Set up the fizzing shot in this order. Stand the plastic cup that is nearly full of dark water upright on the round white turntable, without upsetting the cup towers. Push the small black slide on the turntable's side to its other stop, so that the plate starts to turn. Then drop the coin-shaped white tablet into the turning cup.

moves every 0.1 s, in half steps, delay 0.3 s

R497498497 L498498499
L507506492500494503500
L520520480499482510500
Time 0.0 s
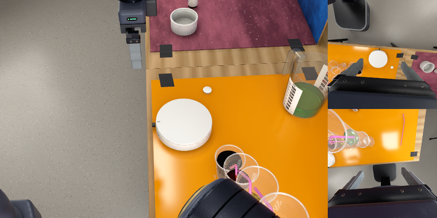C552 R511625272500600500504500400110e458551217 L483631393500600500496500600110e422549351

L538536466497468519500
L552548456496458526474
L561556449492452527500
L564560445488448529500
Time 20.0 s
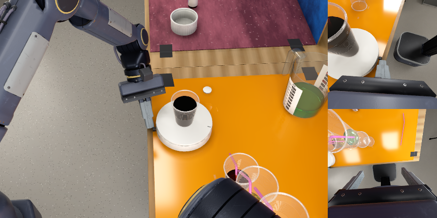C552 R511625272500600500504500400110e458551217 L487697387518579441404500471000e449588383

L497496500
L489480504
L484460510
L497442527507498501500
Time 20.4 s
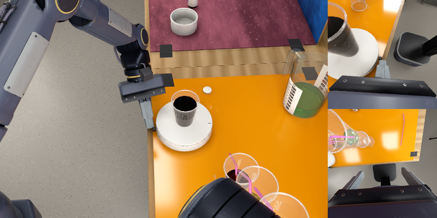C552 R511625272500600500504500400110e458551217 L487697387518579441404500471000e449588383

L521440545514496505540
L551452561520496507540
L568472568525496508540
L580490570526494510540
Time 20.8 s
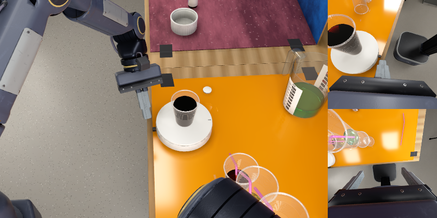C552 R511625272500600500504500400110e458551217 L488687393517582445405500470000e447582381

L585500567526494510540
L588510561525494508532
L591518556527496508500
L588526545525496508500
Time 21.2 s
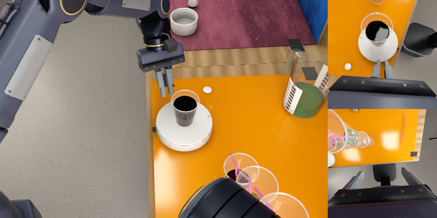C552 R511625272500600500504500400110e458551217 L506684409513592463406499466032e456587378

L586530538525494508500
L565528526519496506500
L545520516514498505500
L522510506
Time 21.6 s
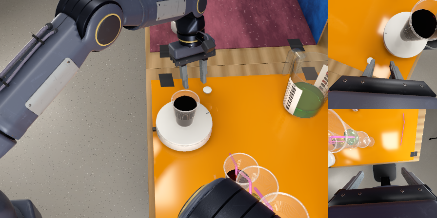C552 R511625272500600500504500400110e457551217 L524690418508598479407499462042e468603376

hold
hold
hold
L498498499
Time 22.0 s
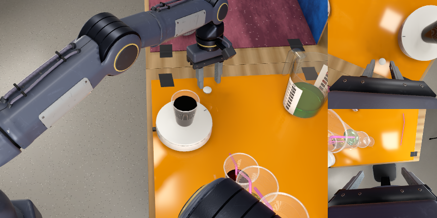C552 R511625272500600500504500400110e457551217 L528692420506598483407499462042e472612375

hold
hold
hold
hold
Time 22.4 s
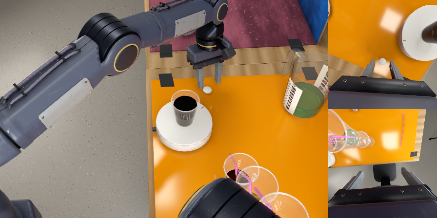C552 R511625272500600500504500400110e457551217 L528692420506598483407499462042e472612375

hold
hold
hold
hold
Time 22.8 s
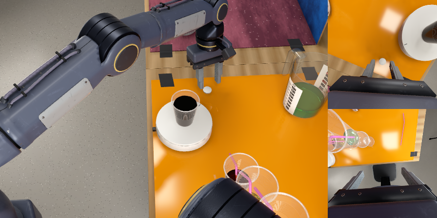C552 R511625272500600500504500400110e457551217 L528692420506598483407499462042e472612375

hold
hold
hold
L498512496501500498500
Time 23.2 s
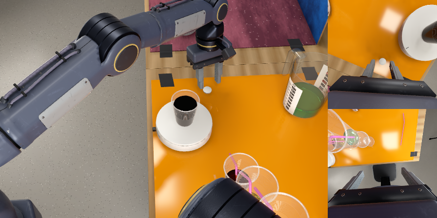C552 R511625272500600500504500400110e457551217 L528692420506598483407499462042e472612375

L497526495
L497528495
L497522497
L497516497
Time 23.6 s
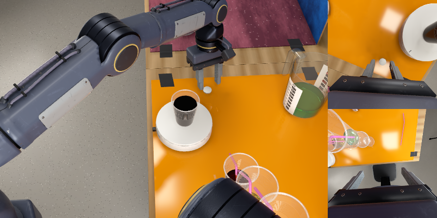C552 R511625272500600500504500400110e457551217 L528695419507598484407500462042e473613375

L497512497
hold
hold
hold
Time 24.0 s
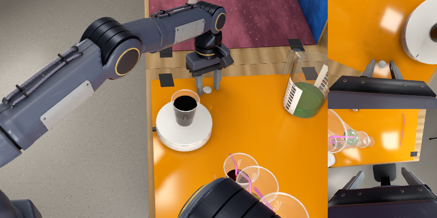C552 R511625272500600500504500400110e457551217 L528699419507598484407500462042e473615375

L497498497501500498496
hold
hold
hold
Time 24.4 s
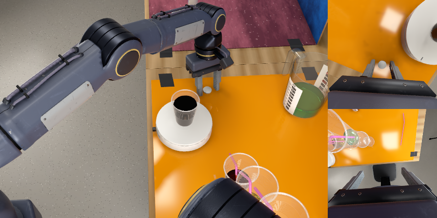C552 R511625272500600500504500400110e457551217 L528699419507598484407501462042e473615375

L500498497500500500496
hold
L498498499500500500496
hold
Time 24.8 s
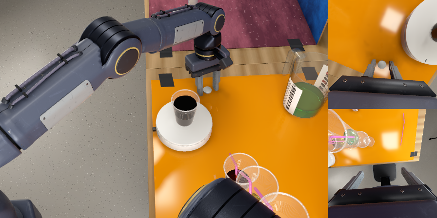C552 R511625272500600500504500400110e457551217 L528699419507598484407501462034e473614375

L498498499500498500496
hold
L500498497500500500496
hold
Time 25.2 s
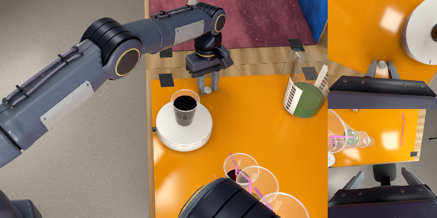C552 R511625272500600500504500400110e457551217 L528699419507598484408500462026e473615375

L497498497501500498496
hold
L497498497500500500500
hold
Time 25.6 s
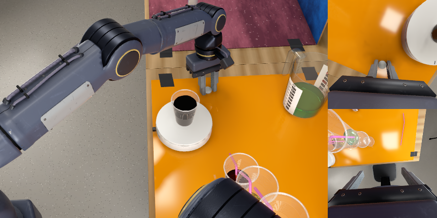C552 R511625272500600500504500400110e457551217 L528699419507598484408500462024e473615375

hold
hold
hold
hold
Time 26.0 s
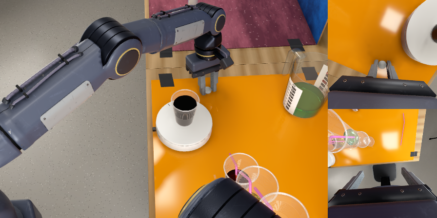C552 R511625272500600500504500400110e457551217 L528699419507598484408500462024e473615375

hold
hold
hold
hold
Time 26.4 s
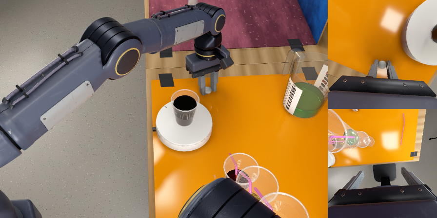C552 R511625272500600500504500400110e457551217 L528699419507598484408500462024e473615375

L497474497
L494446492
L487414481
L478400467
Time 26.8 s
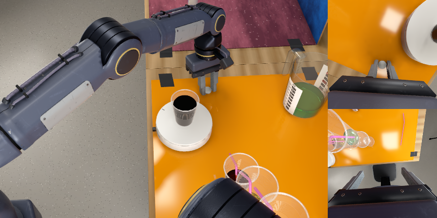C552 R511625272500600500504500400110e457551217 L528697419507598484408500462024e473614375

L472394456
L467398450
L462406437
L458424423
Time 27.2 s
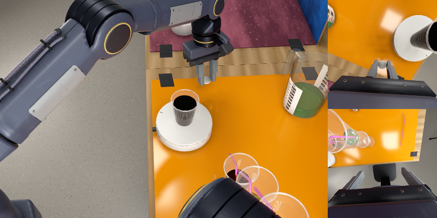C552 R511625272500600500504500400110e457551217 L525680414508599484408501461024e469592370

L452454410
L450482408
L457498422
L470502447
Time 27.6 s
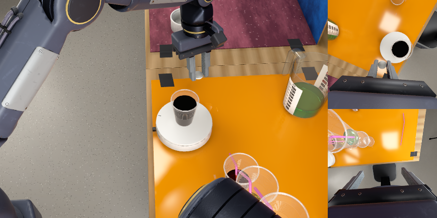C552 R511625272500600500504500400110e458551217 L516664399508599485408501462024e460571361

L483502474
L492500491
hold
hold
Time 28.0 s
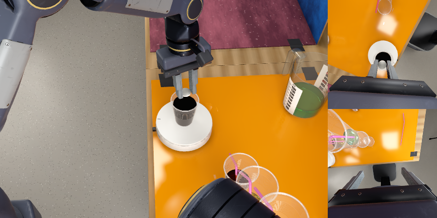C552 R511625272500600500504500400110e458551217 L510665388507598484408501462024e454563356

hold
hold
hold
hold
